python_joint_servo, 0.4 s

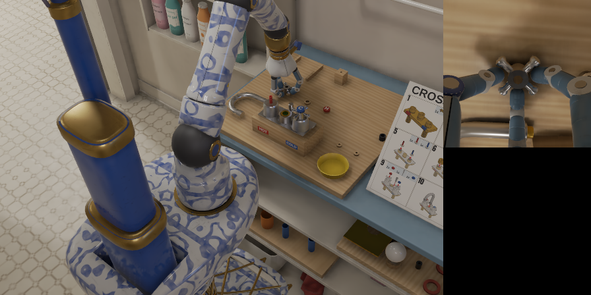R joints -8 35 6 104 -9 34 140, 541 104 777, 12 0 -99, -50 -87 -6, 27, tips 0 -25 146, 22 14 147, -12 7 146. Torso joints 432. Base. Camera -485 -652 1799, 49 52 -70, 65 -76 -10
arm.servo_j([-0.145, 0.613, 0.104, 1.817, -0.152, 0.602, 2.440])
arm.gripper.move(0.027)
arm.move_thumb(0.000, -0.025, 0.146)
arm.move_index(0.022, 0.014, 0.147)
arm.move_middle(-0.012, 0.007, 0.146)
torso.move(0.432)
base.move(0.000, 0.000, 0.000)

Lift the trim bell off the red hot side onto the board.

arm.gripper.move(0.053)
arm.move_thumb(0.000, -0.034, 0.147)
arm.move_index(0.030, 0.017, 0.147)
arm.move_middle(-0.031, 0.018, 0.147)
